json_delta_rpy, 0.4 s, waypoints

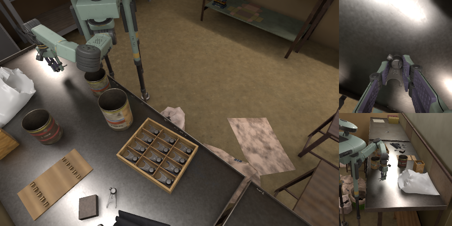R 335 -292 57, 0 0 -100, -30 -96 0, 26. Base. Camera 1266 256 840, -57 6 -82, 11 99 -1

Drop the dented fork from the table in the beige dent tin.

{"arm": {"position": {"x": 112.9, "y": 72.1, "z": 80.6}, "rotation": {"roll": 0.1, "pitch": 0.0, "yaw": 0.0}, "grip": 0.08}, "base": {"forward": 0.0, "left": 0.1, "turn_left": 0.0}}
